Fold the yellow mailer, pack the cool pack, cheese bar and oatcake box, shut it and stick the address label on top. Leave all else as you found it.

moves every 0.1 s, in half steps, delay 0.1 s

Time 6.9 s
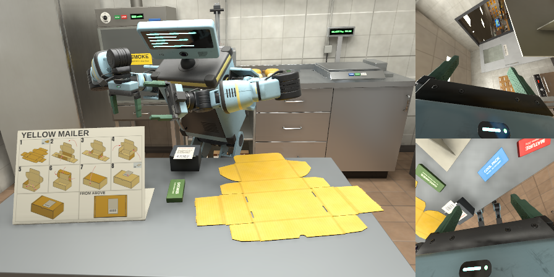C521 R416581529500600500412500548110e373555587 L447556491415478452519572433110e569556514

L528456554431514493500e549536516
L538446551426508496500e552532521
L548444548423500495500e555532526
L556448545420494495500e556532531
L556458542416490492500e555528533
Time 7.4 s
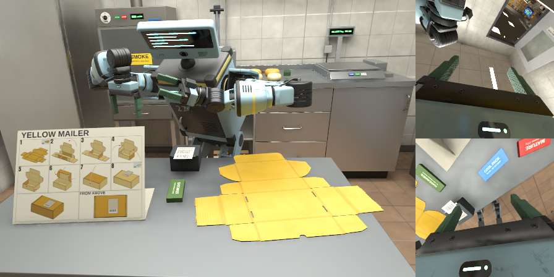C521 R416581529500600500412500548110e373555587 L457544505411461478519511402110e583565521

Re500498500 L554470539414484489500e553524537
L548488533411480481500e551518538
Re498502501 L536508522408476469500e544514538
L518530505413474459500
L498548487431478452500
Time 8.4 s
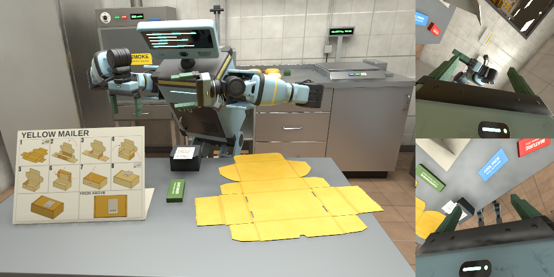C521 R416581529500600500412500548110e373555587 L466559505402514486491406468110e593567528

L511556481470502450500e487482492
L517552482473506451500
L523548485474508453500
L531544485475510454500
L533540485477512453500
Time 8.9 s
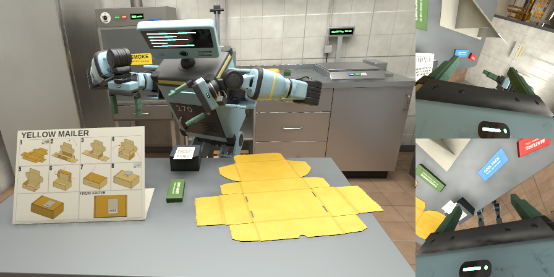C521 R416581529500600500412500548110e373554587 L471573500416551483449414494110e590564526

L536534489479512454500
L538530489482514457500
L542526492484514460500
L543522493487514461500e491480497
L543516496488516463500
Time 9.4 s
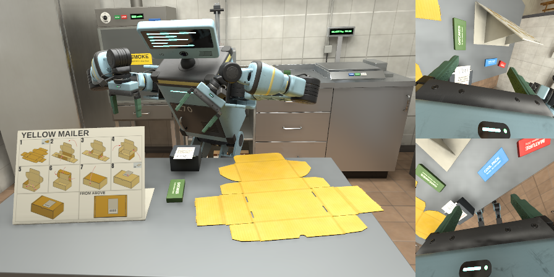C521 R416581529500600500412500548110e373554587 L482581498439577482421441515110e587560524

L543512496489516464500
L543510496491516465500
L541506497493516467500
L539502498495514470500
L539500501496514472500
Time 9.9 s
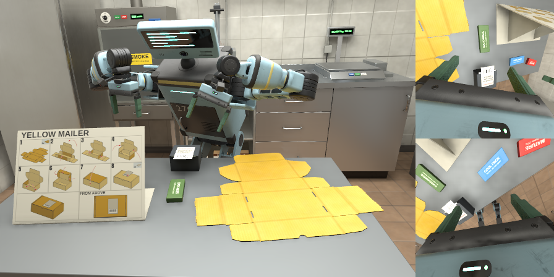C521 R416581529500600500412500548110e373554587 L494583497463591483410469531110e585557523

L536500500497512473500
L533498500496512476500
L532496501499512479500
L529496500500510481500
L524496501501508483500
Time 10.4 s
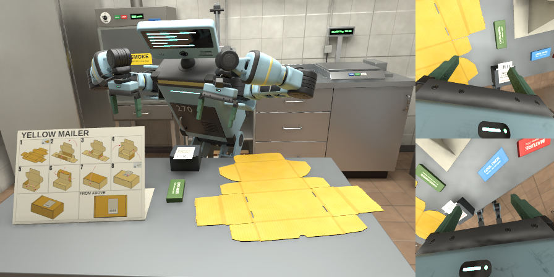C521 R416581529500600500412500548110e373554587 L503582497481597484410489542110e583555523

L522496500500508486500
L520496501500506488500
L516496502500506488500
L511496502499504491500
L508498502501502494500
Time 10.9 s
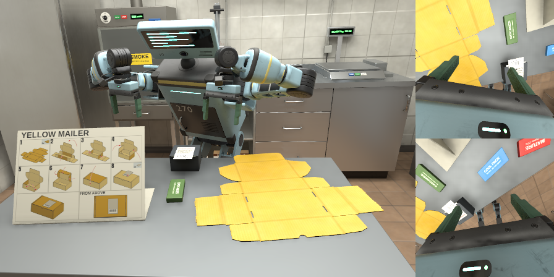C521 R416581529500600500412500548110e373554587 L507581497491598485412499547110e582554522

L506498501501502497500
hold
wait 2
B500501501
B500503504
B499507510
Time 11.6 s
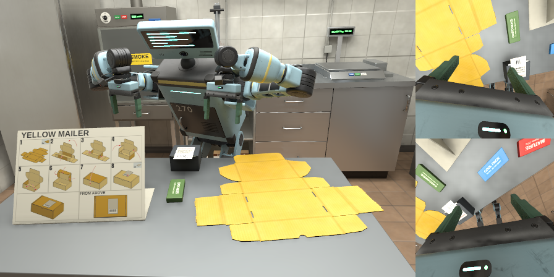C521 R417581529500600500412500548110e374554586 L508581497492599485412500548110e583553522

B499512517
B498517523
L503502498 B497520528
B497524534
B497527539
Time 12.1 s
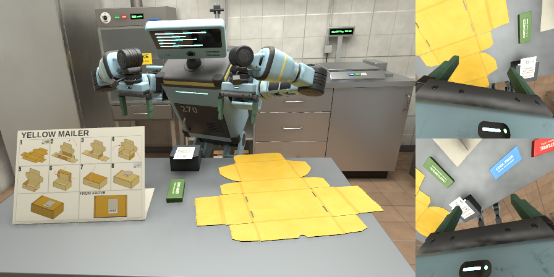C521 R433581521500600500409500541110e387554573 L527581496493599485409500541110e602554528

B496530542
B495533546
B495535549
B495536551
B495537553
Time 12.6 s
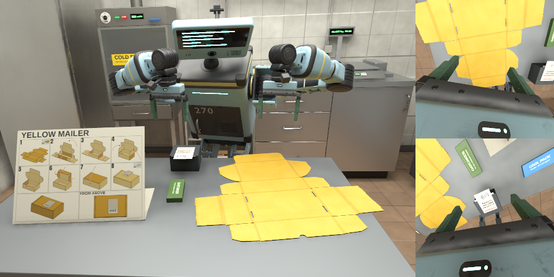C521 R470581507500600500403500525110e417554550 L567581499496599484403500525110e636554544

B495538554
B494538554
B494537553
B495536551
B495535549
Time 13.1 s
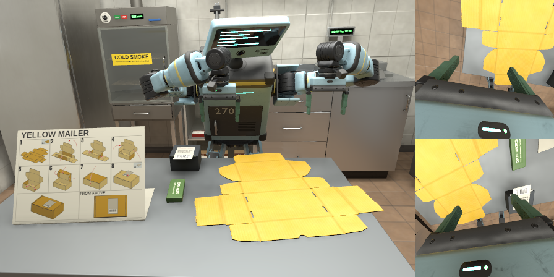C521 R515581500500600500400500505110e455554531 L612581511499599483400500505110e671554569

B495533547
B496531544
B497528539
B497525534
B497521529
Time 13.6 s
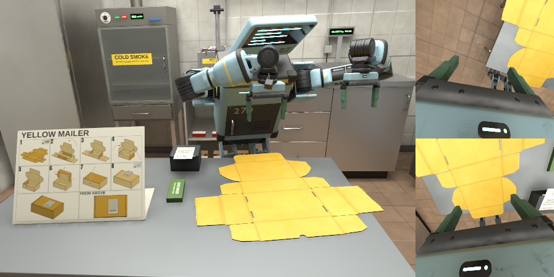C521 R553581500500600500401500489110e487554522 L647581527502599483401500489110e694554592

B498517524
B499512519
B499508513
B500504506
hold
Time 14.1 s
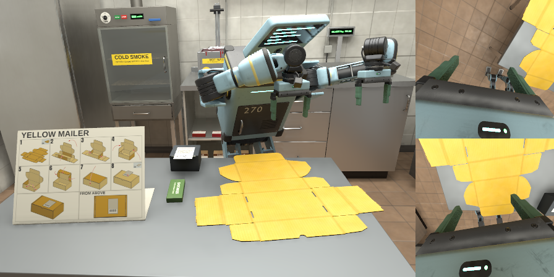C521 R570581503500600500402500481110e500554520 L661581536503599483402500481110e702554603

hold
hold
hold
hold
hold
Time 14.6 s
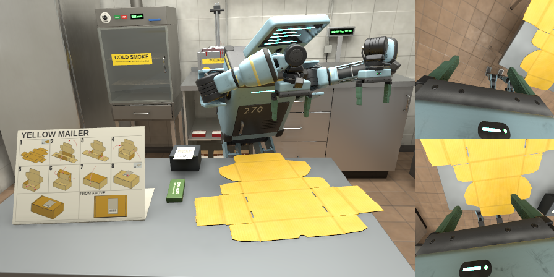C521 R569581503500600500402500481110e500554520 L661581536503599483402500481110e702554603

hold
R477532479501502497460e463498502 L468520476501502502460
R455562460501504494460e436500504 L436538453502502503460
R440576448501506494460e428518504 L420546440505502504460
R441576450500504493460e436538501 L421546442505502504460
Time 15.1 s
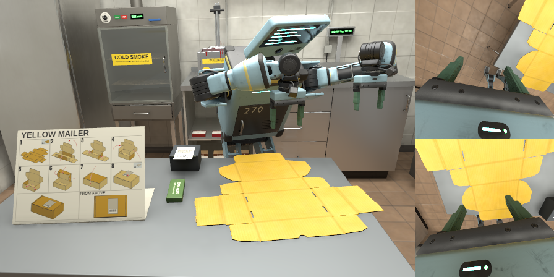C521 R562592496503600500401503484074e490556520 L650587528501599485402499483077e698553592

R445576452500504493460e440544503 L423546445503504505460
R445574452501504494460e447546506 L425546444503504505460
R442576452501506494460e452546507 L425546444503504505460
R444574451500506493469 L422544443503504505466
R444574451500504493500 L423544445503502505500
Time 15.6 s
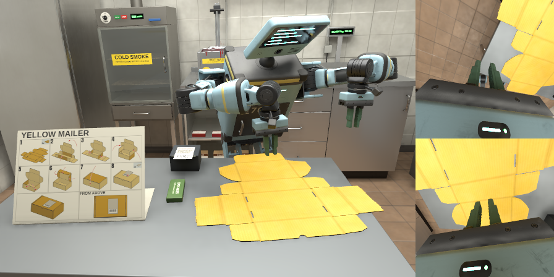C521 R547612483509600501401509488002e476568522 L630599513497599489401495486005e686554572

R443578453501504494500 L425548444503502505500
R445574452501506494500 L425544444503504505500
R449570455501506494500 L423546445503504505500
R467544471 L423546445503502505500e429518446
L425546444503502505500
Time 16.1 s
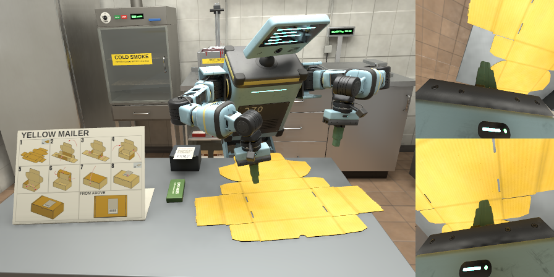C521 R534630471514599502401514492000e470577524 L609612498492600494401492488000e668560555

L425544444501504504500
L425546444502504503500
L424544442503504505500
L425544444503502505500
L430544448501502504500
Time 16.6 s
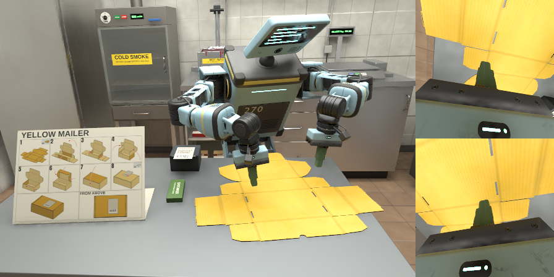C521 R534630471514599502401514492000e470577524 L589624482488599498401488491000e643568544

R500500500 L434540450501502504500
L454526466
L480510484
hold
L502500499500502500500
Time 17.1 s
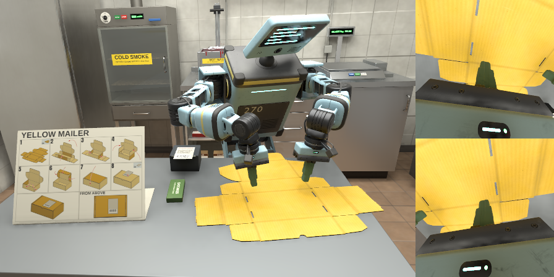C521 R534630471514599502401514492000e470577524 L580630475486599499401486491000e627572541

hold
L498500501500500500500
hold
hold
R500534500 L503534498
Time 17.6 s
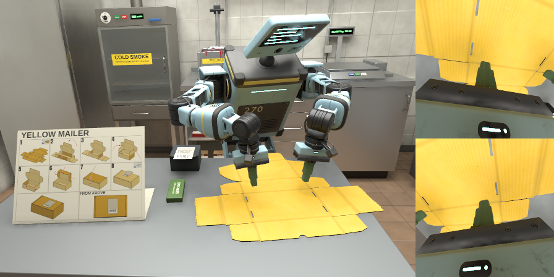C521 R534630471514599502401514492000e470577524 L580630475486599499401486492000e627572541

R500566500 L506566498
R500562500 L504562499
R500534500 L502536499
R501522502 L500522500
R500522500 L500522500
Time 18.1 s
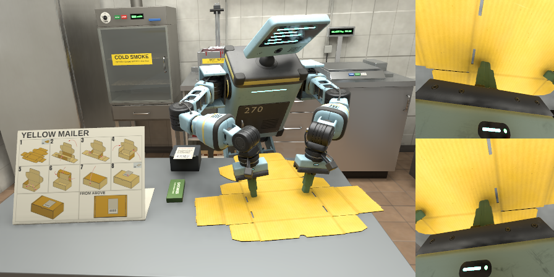C521 R534642472514599501401514492000e470583524 L580642475486599499401486492000e626579542

R500518500 L500516500
R500518500500500500500
hold
hold
R502512511 L502512511
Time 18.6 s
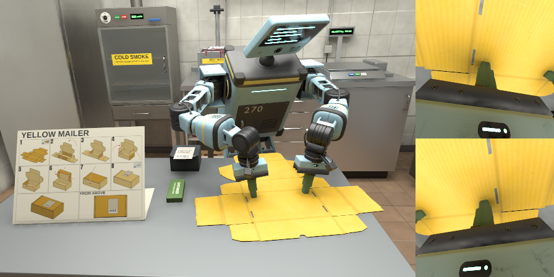C521 R534642472514599500401514492000e470583524 L580642475486599498401486492000e626579542

R505510523 L505508523
R510510541 L510508541
R513510556 L513510553
R515510560 L515510560
R515512560 L515510560
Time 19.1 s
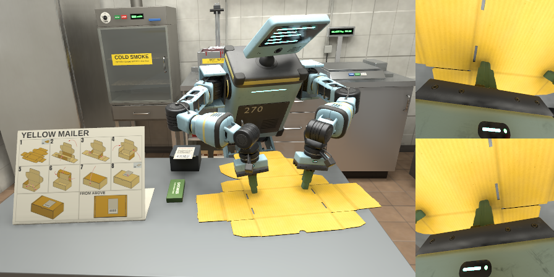C521 R536642481514599500401514492000e465583526 L583642485486599498401486492000e640578543

R514512562 L515508560e556492513
R514512562 L515510560e553490516
R514512562 L515508560
R514512562 L515508560
R514512562 L515510560
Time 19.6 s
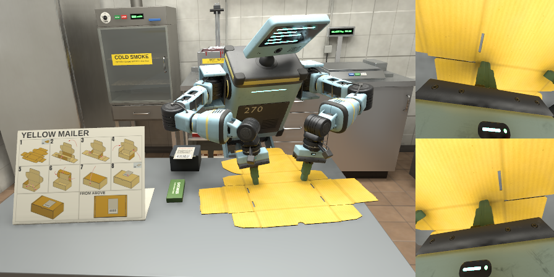C521 R539641496514599500401514492000e461584528 L586642500486599498401486492000e654575547

R514512562 L514510558
R514512562 L513508561
R514512562 L515510560
R514512562 L517510558
R498500494500500500500 L499500496500500500510
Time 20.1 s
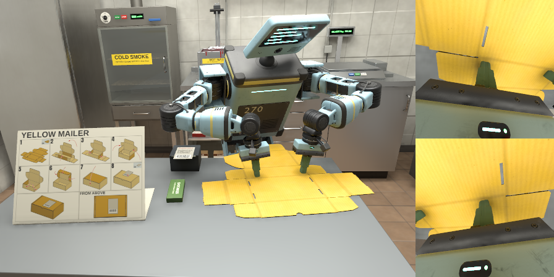C521 R543641510514599499401514492000e460585529 L589642511486599498401486492000e662575550

L499500498500500500505
hold
hold
hold
R500506500 L499504498
R501512502 L501508502
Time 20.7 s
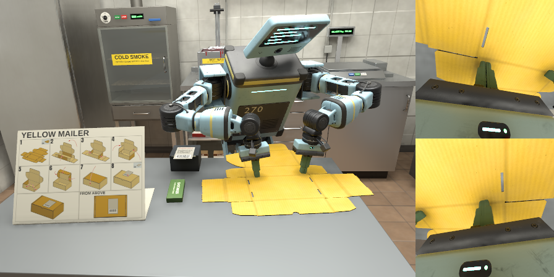C521 R542641507514599499401514492000e460585529 L589642511486599498401486492000e661574550

R504512514500498500500 L503508515500498500500
R509512528 L506508532
R512512540503496501500 L508510542500496500500
R512512545503496501500 L511510546
R512512545503496501500 L512510547503496501500
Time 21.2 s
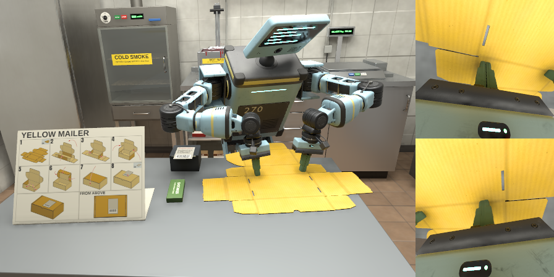C521 R543641512514599498401514490000e460585529 L590642517486599496401486490000e666574553

R511512543 L511510546
R510512541504496499500 L511510546503496501500
R510512541 L512510547
R511512543 L511510546502498499500
R511512543503498501500 L511510546
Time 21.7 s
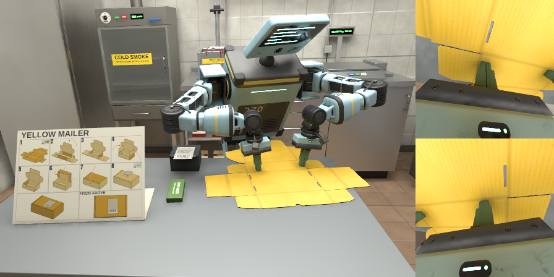C521 R546641521514599499402514487000e462586529 L593642527486599496402485488000e672574556

R512512545 L509510547
R512512540 L510510544503498501500
R507512529503498498500 L508510531
hold
hold
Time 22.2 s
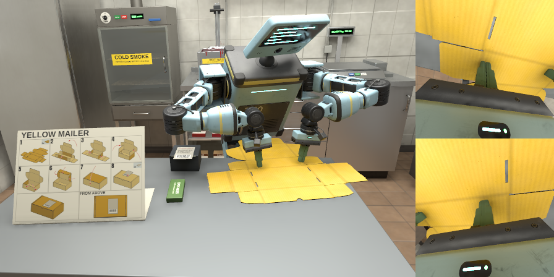C521 R548641529514599499402514486000e463587528 L594642536486599496402485486000e675574559

R501512504503500501500
R501506504e503494498 L499504503e496494498
R502474499503504501500 L501478502
R505444490504512502540 L501452497503500498540
R509448463505532504540 L502446470502502492540
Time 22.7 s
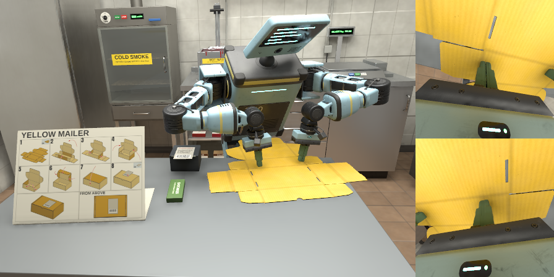C521 R548638528514599500402514488000e464583527 L595639536486599497402486486000e675571559

R512476437506550506540 L501460442503506486540
R513494425506558506540 L499474422503508483540
R515496424506560506540 L499484422503506483540
R514496426505560508539 L501490450502504489540
R514496426505560508500 L501496483499502496540
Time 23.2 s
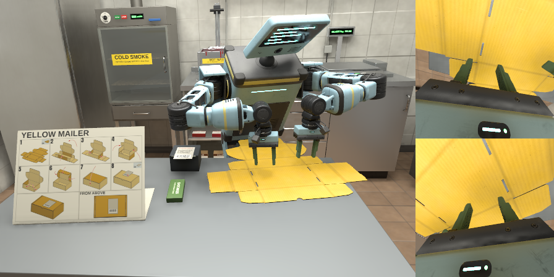C521 R552632511508600500407508536073e472581523 L595630520499600500400499491068e664566552

R514498426504560507500 L502500499499500498529
R516498425504560507500
R515498424504560507500e546486487
R513498425504560507500 Le500496500
R514498426506558506500
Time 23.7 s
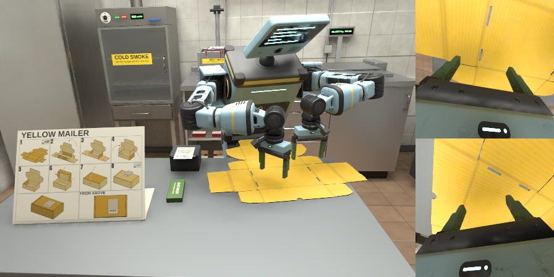C521 R556632491502600503440499580090e485579519 L595630519500600500400500491104e664565552

R514498426506558506500
R516498425504560507500
R515498431504556507500
R510498457502534503500
hold
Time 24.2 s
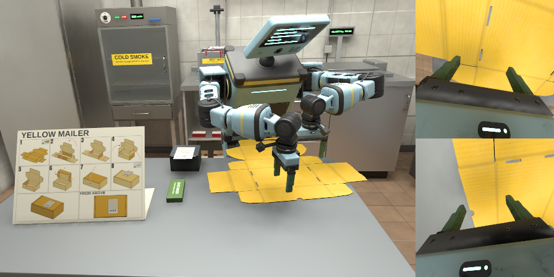C521 R560631472499600509489491599090e502577518 L595630519500600500400500491104e664565552

R499500498 L498500501
hold
R500506500 L500506500
R499532506 L500534500
R497556509 L500562500
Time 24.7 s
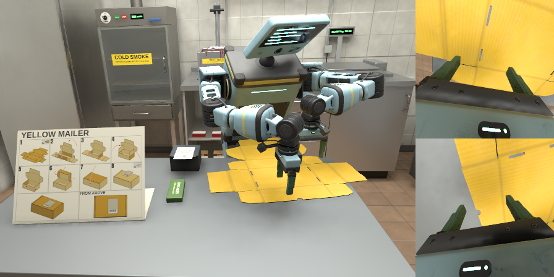C521 R560632472500600508490492599090e501579518 L595631519500600500400500491104e664566552

R497552507 L502558499
R499532503 L502536499
R499520503 L500524500
R499520503 L500522500
L500524500
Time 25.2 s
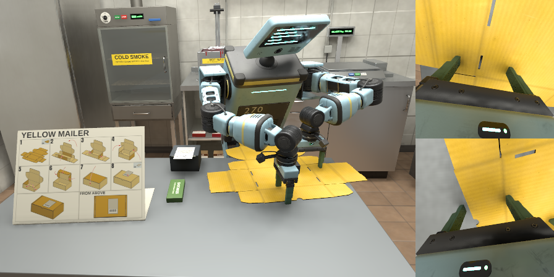C521 R559642473500600508490492599090e500583518 L595642520500600500400500491104e663572551

L500532500
R499514503
L500532500
hold
hold
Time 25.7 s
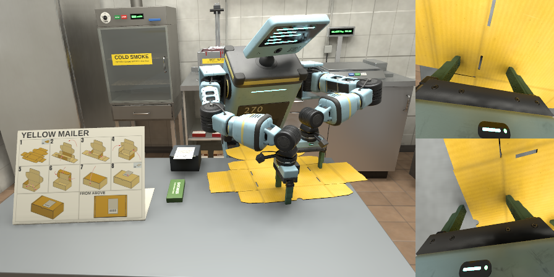C521 R559642473500600506490494599090e500583518 L595642520501600499400501491104e663572551

R500508507
R498506516
R499504527
R497502533506500501500
R500492529
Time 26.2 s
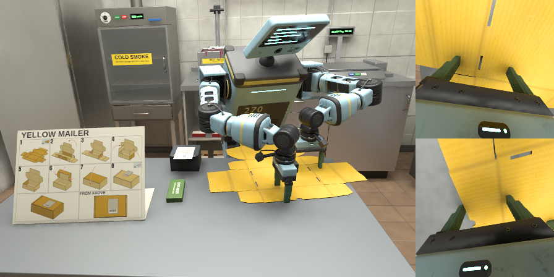C521 R558642476499600505491494599092e496583519 L595642520501600500400501492104e663572551

R505478523
R510468520
R512470514
R512482492
R514496470
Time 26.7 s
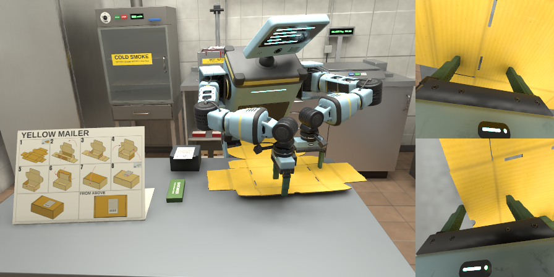C521 R559635478499600507491493599090e496580518 L595642520501600500400501493104e663572551

R504522466
R502542484
R499534496
hold
R501504497
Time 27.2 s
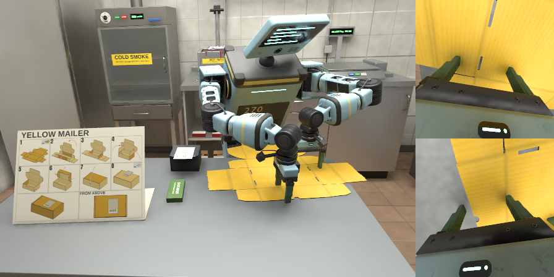C521 R559641474499600508490492599090e501583518 L595642520501600500400501493104e663572551

hold
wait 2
R501504494
R502504492
hold
hold
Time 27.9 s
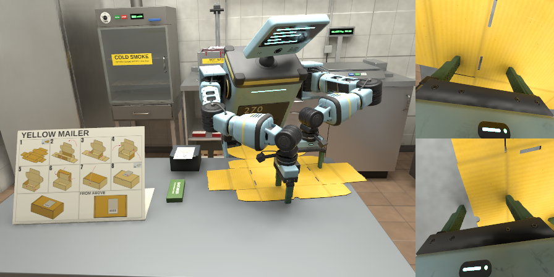C521 R559641473499600508490492599090e501583518 L595642520501600500400501493104e663572551

R492508505500504500500 L501540497
R485512514500508500500 L501546497
R487512513
R493510512
R495508522
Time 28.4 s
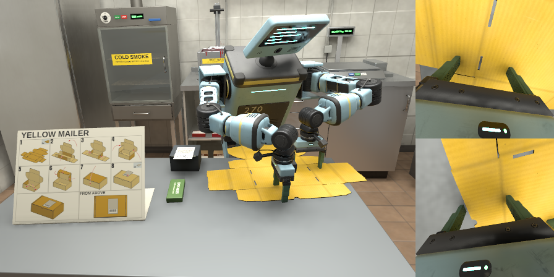C521 R557642476500600507493493600091e496584519 L595642520501600500400501493104e663572551

R496504534506502501500
R499478534510500501500
R501502494500500500500 L501502497500500500500
R508516487 L501502497500500500500
hold
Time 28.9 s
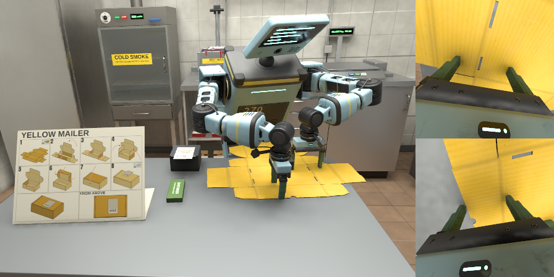C521 R556642478499600505496495600090e493584519 L595642520501600500400501495104e662572551

hold
hold
R529498498504500499500 L501510502500502500500
R558496498509502499500 L501516502502504499500
R573494498509502499500 L501524502501506497500
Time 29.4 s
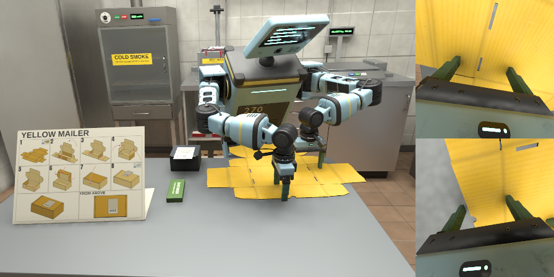C521 R562641478500600508496492600090e500584519 L595642519501600500400501495104e662572551

R567494497507502500500 L501530502501506497500
R566494495507504500500 L501532502501506497500
R563498495507504500500
R540508500
R514516503
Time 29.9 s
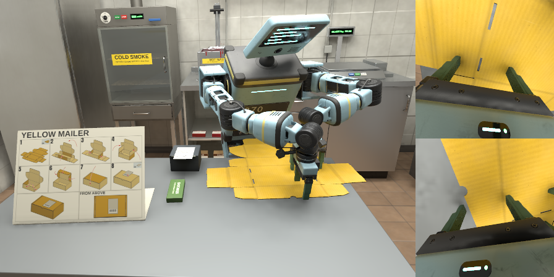C521 R578640478500599515498485599090e521582521 L595642519501600499400501496104e662572551

R499514506
R498510511
R499510524503500501500
R499504534
R501478535510500501500
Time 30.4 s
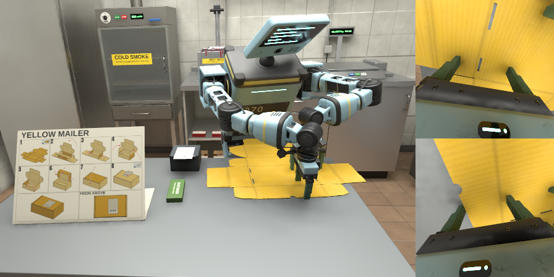C521 R577641480500599511499489599093e515583520 L595642520501600500400501497104e662572551

R506452534516498499500
R499508496497500499500 L500500500500500500500
hold
hold
hold
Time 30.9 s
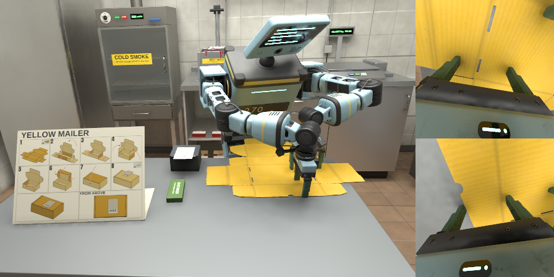C521 R577640481500599511500489599090e514583520 L594642520501600501400501498104e662572551

hold
R503498479506488501500 L501506497498504501500
R505494461507480500500 L501510497498506501500
R506496472504484499500 L503512498498502501500
R502502492 L505512497501494502500
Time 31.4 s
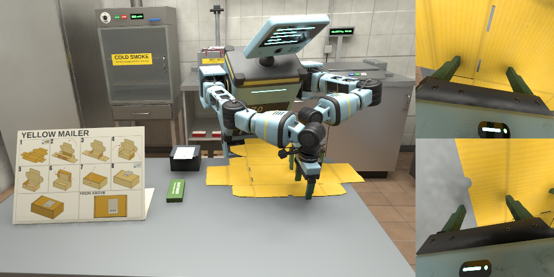C521 R578639476499599515490485598090e523581522 L594642520501600499400501499104e662572551

R498504501 L505512497501490502500
R499506503 L507512496501488502500
L508512497499486503500
L508514497500488500500
L506522501502492499500
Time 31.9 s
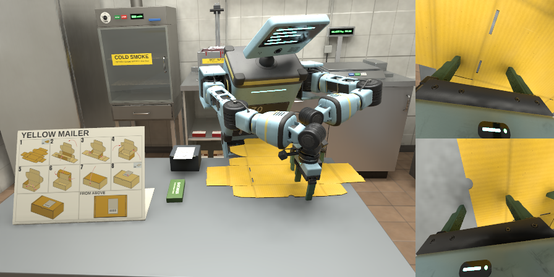C521 R578640476499599515490485598090e522582521 L595642519501600499401501490104e663572551

L506528501
L506530501501496497500
hold
L506530501
hold
R502502499500502500500
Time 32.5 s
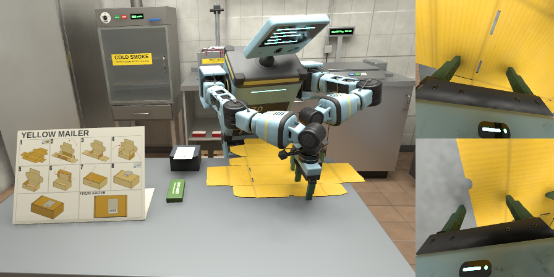C521 R578640477499599515490485598090e522582521 L595642519501600499401501490104e663573551

R498508508500512500500
R496514519500522500500
R496514519501516502500
R499510517503506501500
R500508522
